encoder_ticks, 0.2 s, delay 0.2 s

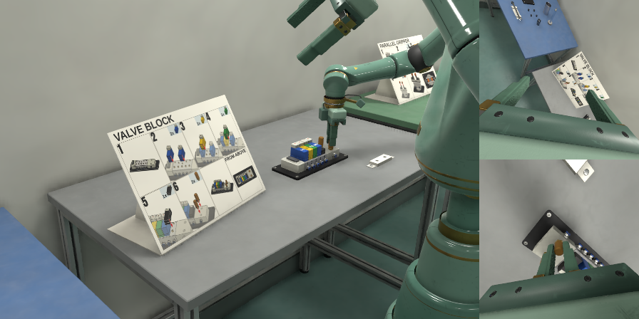R joints 30 49 -50 97 -157 99 158, 397 -317 67, 0 0 -100, -47 89 0, 16. L joints 0 75 47 134 121 -118 -78, 361 424 510, 72 2 -70, 36 -87 35, 110. Torso joints 493. Base. Camera 199 1201 624, 30 -87 -38, -95 -32 0
2393,2610,1483,3147,264,3172,3843,16,2044,2901,2585,3571,3420,701,1158,110,493,0,0,2048

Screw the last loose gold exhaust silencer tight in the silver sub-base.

2421,2625,1439,3147,294,3145,3677,31,2044,2901,2585,3571,3420,701,1159,110,493,0,0,2048
